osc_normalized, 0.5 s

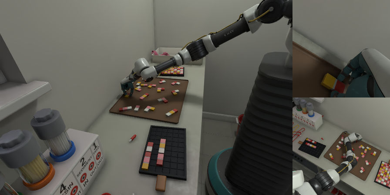R 321 -790 21, 0 -3 -100, 25 -97 3, 10, tips 15 28 124, 15 63 125, 7 43 75, -10 40 66, -21 39 60. Base. Camera 905 -140 526, -64 -55 -53, -62 79 -7

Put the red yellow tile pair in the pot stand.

[0.000, 0.000, 0.000, 0.000, 0.000, 0.000, 1.00, 0.007, 0.064, -0.018, 0.008, -0.045, -0.021, 0.000, 0.000, -0.019, 0.000, 0.000, -0.015, 0.001, 0.000, -0.017, 0.000, 0.000, 0.000]
